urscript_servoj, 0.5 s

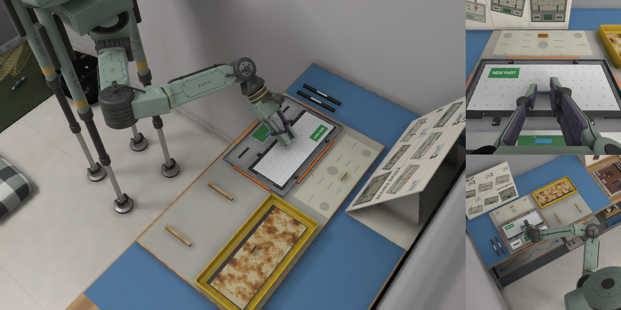R joints 36 103 -90 114 57 -72 -101, 819 183 54, 71 9 -70, 12 -99 0, 23. Torso joints 568. Camera 1366 -527 1165, -44 39 -80, 69 72 -3
servoj([0.6369, 1.8023, -1.5649, 1.9843, 1.0029, -1.2570, -1.7598])
rq_move(205)
set_torso([0.568])

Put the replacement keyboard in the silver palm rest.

servoj([0.6357, 1.7923, -1.5774, 1.9879, 0.9852, -1.2530, -1.7517])
rq_move(254)
